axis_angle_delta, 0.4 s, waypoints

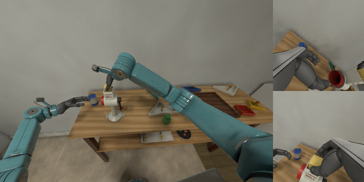R 546 37 278, 8 47 -88, 99 -16 1, 32, tips 14 22 124, 21 69 125, 4 69 125. L 570 193 169, -17 -99 0, -91 15 38, 62, tips 15 -9 124, 21 -85 126, 4 -85 125. Base. Head -14 41. Camera 127 -20 584, 73 -18 -66, -24 -97 0

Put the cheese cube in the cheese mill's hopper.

right position: 0.0 0.0 0.1; rotation: -0.86 0.20 -0.46 0.5; gripper: 4.1; thumb: 0.0 -0.6 0.0; index: 0.0 0.7 0.0; middle: 0.0 0.7 0.0
left position: 0.0 0.0 0.0; rotation: -0.81 0.12 -0.58 0.8; gripper: 6.1; thumb: 0.0 0.0 0.0; index: 0.0 0.0 0.0; middle: 0.0 0.0 0.0
base: 0.0 0.0 0.0
